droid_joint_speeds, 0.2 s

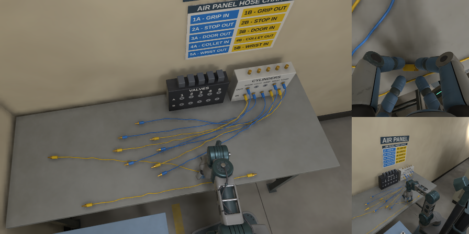R joints -62 75 -6 111 1 74 157, 428 73 34, 1 -1 -100, -99 -14 -1, 34, tips 0 -27 156, 25 0 156, 0 27 156, -25 0 156. Torso joints 381. Base. Camera 176 332 1226, 43 -16 -89, -33 -94 1

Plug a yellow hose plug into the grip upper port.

[-0.01, 0.02, 0.02, 0.10, -0.01, -0.12, 0.00, 0.85, 0.000, 0.047, 0.003, -0.020, 0.000, 0.002, 0.000, -0.048, 0.004, 0.044, 0.000, 0.002, 0.000, 0.000, 0.000, 0.00]
